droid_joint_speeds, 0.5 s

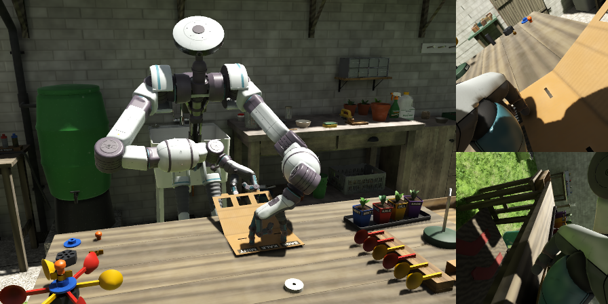R joints 81 33 -95 128 5 -60 11, 543 111 879, 71 -3 -71, 7 100 2, 38, tips 22 18 153, 22 99 155, 8 54 93. L joints 78 19 -45 55 82 -82 -73, 849 88 848, 1 -1 -100, 7 100 -1, 65, tips 21 0 154, 21 -116 155, 9 -54 89. Torso joints 488. Base. Camera 1944 -347 1502, -93 25 -28, 26 97 -1

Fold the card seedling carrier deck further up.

[-0.21, -0.02, -0.09, -0.17, -0.30, 0.12, 0.08, 0.68, 0.000, 0.000, 0.000, 0.001, -0.002, 0.000, 0.000, 0.000, 0.000, -0.05, 0.14, 0.03, 0.40, 0.03, -0.09, 0.26, 0.43, -0.001, 0.004, -0.002, 0.000, -0.003, -0.002, 0.000, 0.000, 0.009, 0.002, 0.000, 0.000, 0.000]
